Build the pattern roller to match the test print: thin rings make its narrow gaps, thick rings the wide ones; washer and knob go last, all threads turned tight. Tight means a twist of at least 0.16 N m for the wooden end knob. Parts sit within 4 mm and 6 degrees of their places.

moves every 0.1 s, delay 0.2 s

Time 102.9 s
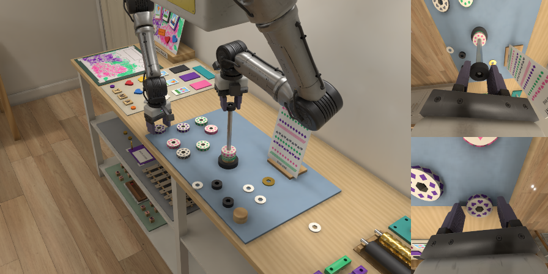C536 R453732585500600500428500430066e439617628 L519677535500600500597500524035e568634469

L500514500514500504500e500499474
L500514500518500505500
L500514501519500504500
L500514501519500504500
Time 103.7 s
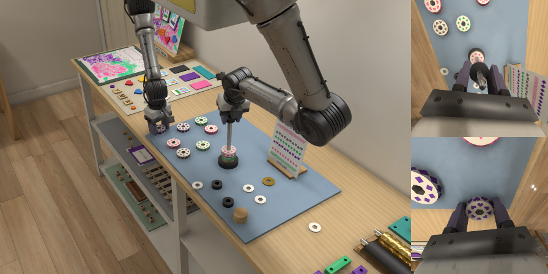C536 R453733585500600500428500430051e439618627 L519688535490590542597500524036e567632448

R501490500 L500512501519500504500
R502483499 L500513501518500504500
R504479497 L500515500517500504500
R510476493 L500523500511500503500
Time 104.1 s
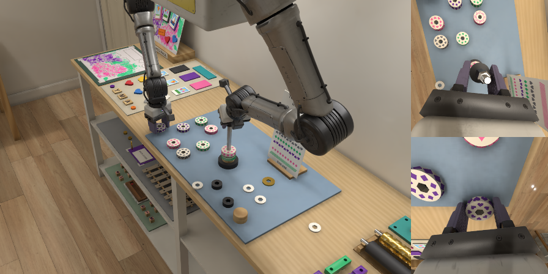C536 R454731585500600500428500430051e439617628 L519692535485577562597500524036e565632440

R515475488499499500500 L500532499
R519475486 L500541501
R520476485500499500500 L500545500500500500510
R521477484500499500500 L500532500
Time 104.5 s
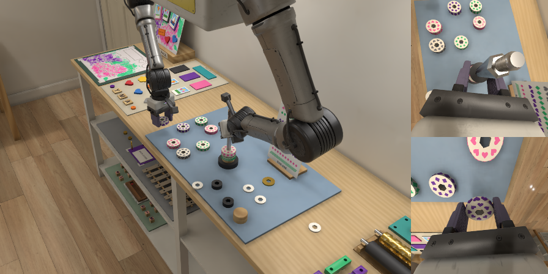C536 R459720581500600500429500430051e439613631 L519703535482568571597500524035e559633436

R522477484500498500500 L500515500
R521477484 L500504500
R520477484500499500500
R521477484500499500500 L501500499
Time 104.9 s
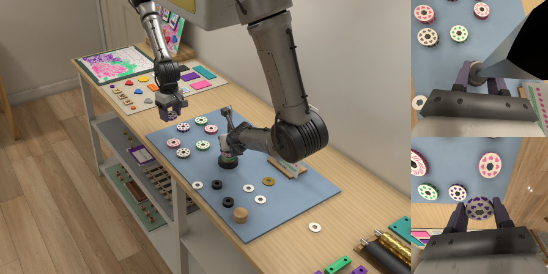C536 R467710574500600500430500428051e442612633 L519715535482568571597500524041e552637440

R521477483 L501499497499500500500
R521477484500499500500 L503498490496500499500
R520477484500498500500 L505497483493500498505
R521477484 L510497472489500497500
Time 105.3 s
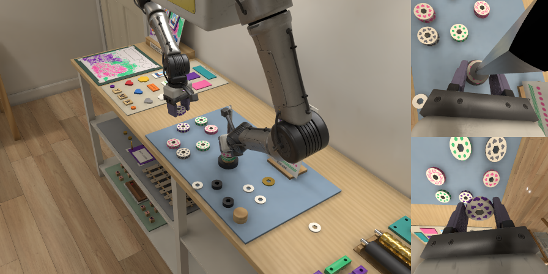C536 R477699567500600500431500427051e448614633 L519714534483570570597500524045e554636439

R521477484500499500500 L515498464486500497500
R522477484500499500500 L524501459486500497500
R521477484500499500500 L531504458487500497500
R521477484500499500500 L535507458488500497500
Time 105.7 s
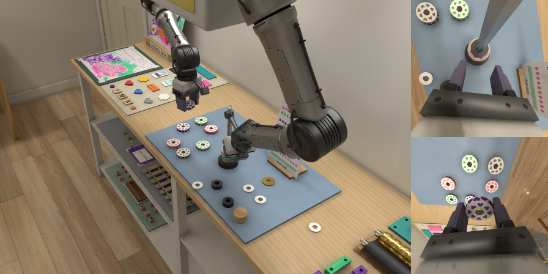C536 R485690561500600500433500426051e453615632 L524713522486580558597500524050e561632435

R521477484500499500500 L537508460488500497500
R521477484500499500500 L538509460488500497500
R522477484500498500500 L538509460488500497500
R522479483 L537509460488500497500
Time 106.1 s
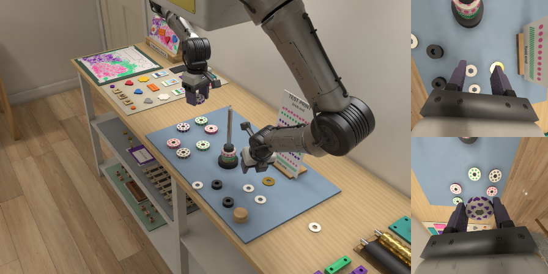C536 R495679553500600500434500425051e464619628 L541717502490591541597500524050e574621428

R523481481500499500500 L537509460488500497500
R525485480500499500500 L538508460489500497500
R527488480500499500500 L538508459489500497500
R526492480500499500500 L537508459488499498500
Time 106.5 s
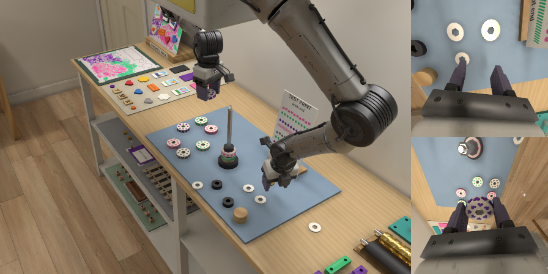C536 R504671546500600500436500424051e475622622 L557720485494597525597499524050e582613426

R525495481500499500500 L537508460488500498500
R523498483 L536507463489500497500
R519499486 L532507465489500497500e507492499
R513500490500499500500 L525505473492500498500
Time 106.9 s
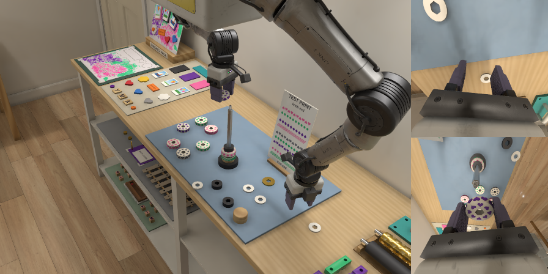C536 R514669539500600500437500423051e484624616 L571723471497599511597500524050e586608426

R509500493 L517503482495500499500
L508502491497500499500
hold
L499500501
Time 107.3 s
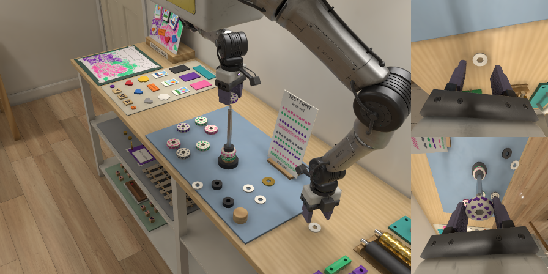C536 R519669534500600500437500422051e490626611 L581725460500600500597500524050e589605426

R500500500
hold
hold
R501510500 L500510501
R502520499 L500519501
